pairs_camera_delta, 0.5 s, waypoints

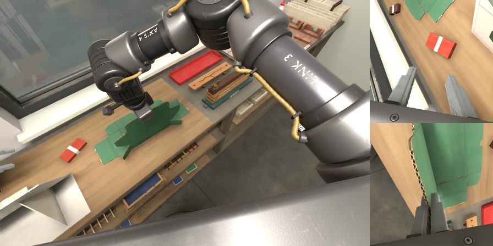R -139 -25 627, 5 33 94, -60 -75 29, 2. L -589 120 575, 35 -11 93, -19 96 19, 46. Base. Head -11 56. Camera 736, 0 -56 -83

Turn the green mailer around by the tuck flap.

R: position x=+70 y=+14 z=-51 rotation rx=-0.4 ry=-16.9 rz=-24.7 grip=-2 | L: position x=+0 y=-1 z=+0 rotation rx=+0.0 ry=-0.2 rz=+0.6 | base forward=+0 left=+0 turn_left=-0.1
